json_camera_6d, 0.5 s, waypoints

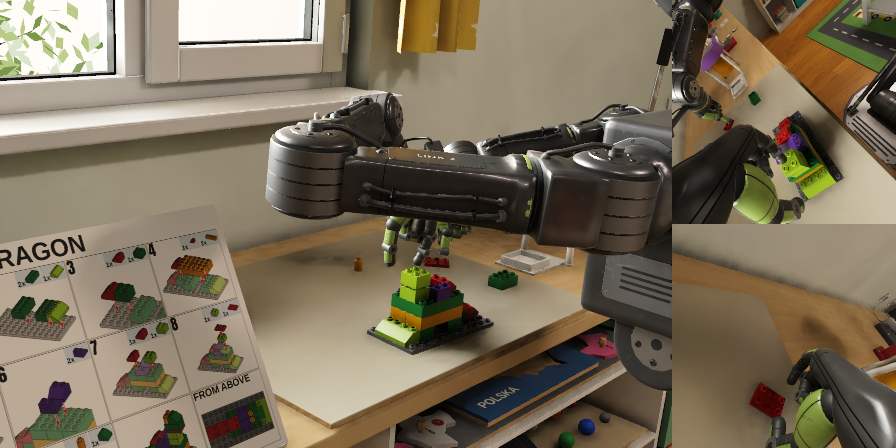R 202 53 1696, -5 96 28, 8 -28 96, 26, tips 16 18 107, 16 75 108, 6 43 74, -10 40 67, -22 39 60. L 102 49 1312, -18 97 18, -72 -1 -70, 30, tips 15 -16 125, 15 -77 126, 6 -44 71, -10 -40 62, -22 -39 57. Base. Camera 558, 6 -96 -28
{"right": {"position": [0.202, 0.053, 1.696], "rotation": [-0.995, -0.070, 0.067, 0.084, -0.279, 0.957], "gripper": 0.026, "thumb": [0.016, 0.018, 0.107], "index": [0.016, 0.075, 0.108], "middle": [0.006, 0.043, 0.074], "ring": [-0.010, 0.040, 0.067], "little": [-0.022, 0.039, 0.060]}, "left": {"position": [0.102, 0.049, 1.312], "rotation": [0.671, 0.257, -0.695, -0.718, -0.007, -0.696], "gripper": 0.030, "thumb": [0.015, -0.016, 0.125], "index": [0.015, -0.077, 0.126], "middle": [0.006, -0.044, 0.071], "ring": [-0.010, -0.040, 0.062], "little": [-0.022, -0.039, 0.057]}, "base": [0.000, 0.000, 0.000]}

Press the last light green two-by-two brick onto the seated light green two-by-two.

{"right": {"position": [0.202, 0.053, 1.696], "rotation": [-0.995, -0.070, 0.067, 0.084, -0.279, 0.957], "gripper": 0.026, "thumb": [0.016, 0.018, 0.107], "index": [0.015, 0.075, 0.108], "middle": [0.006, 0.044, 0.074], "ring": [-0.010, 0.040, 0.067], "little": [-0.021, 0.039, 0.060]}, "left": {"position": [0.100, 0.068, 1.316], "rotation": [0.670, 0.256, -0.697, -0.718, -0.013, -0.696], "gripper": 0.030, "thumb": [0.015, -0.015, 0.125], "index": [0.015, -0.077, 0.126], "middle": [0.006, -0.044, 0.074], "ring": [-0.010, -0.041, 0.066], "little": [-0.021, -0.039, 0.060]}, "base": [0.000, 0.000, 0.000]}
